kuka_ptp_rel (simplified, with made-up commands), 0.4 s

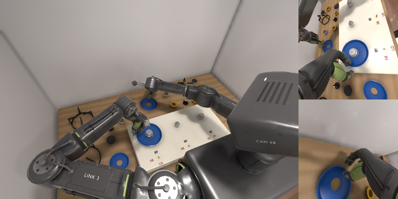R joints 76 -7 -84 42 38 -79 84, 650 5 46, 0 0 -100, 86 -50 0, 21, tips 15 29 124, 23 65 125, 6 65 125, -10 40 66, -22 39 59. L joints 89 61 -88 125 91 -73 1, 358 195 133, -17 28 -94, -43 84 33, 21, tips 15 -29 124, 24 -65 125, 6 -65 125, -10 -41 66, -22 -39 60. Torso joints 452. Base. Camera -8 299 799, 61 -27 -74, -37 -93 3

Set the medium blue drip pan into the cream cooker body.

R: PTP_REL {A1 -0.01, A2 0.03, A3 0.01, A4 -0.04, A5 0.02, A6 0.06, A7 -0.05}
L: PTP_REL {A1 -2.87, A2 7.20, A3 1.75, A4 2.44, A5 6.91, A6 1.87, A7 -23.38}
L: GRIP(20.9)
